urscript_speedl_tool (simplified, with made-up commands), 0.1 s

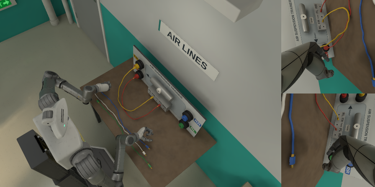R 104 1603 545, 79 59 -18, 18 5 98, 19, tips 14 26 134, 17 76 136, 7 47 80, -11 44 71. L -262 1553 978, -2 58 81, -100 -5 1, 20, tips 14 -25 134, 16 -76 136, 7 -47 80, -11 -43 72. Base. Camera 2493, 1 87 50, 100 -1 0

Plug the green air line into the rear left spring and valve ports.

right: speedl(in_tool([0.033, -0.214, 0.073, 0.48, -0.06, 0.34]), a=5)
right: rq_move(207)
right: set_thumb([0.000, 0.000, 0.000])
right: set_index([0.000, 0.000, 0.000])
right: set_middle([0.000, 0.000, 0.000])
right: set_ring([0.000, 0.000, 0.000])
left: speedl(in_tool([0.166, 0.097, -0.008, -0.47, -0.05, -0.39]), a=5)
left: rq_move(204)
left: set_thumb([0.000, 0.000, 0.000])
left: set_index([0.000, 0.000, 0.000])
left: set_middle([0.000, 0.000, 0.000])
left: set_ring([0.000, 0.000, 0.000])
set_base([0.000, 0.000, 0.00])
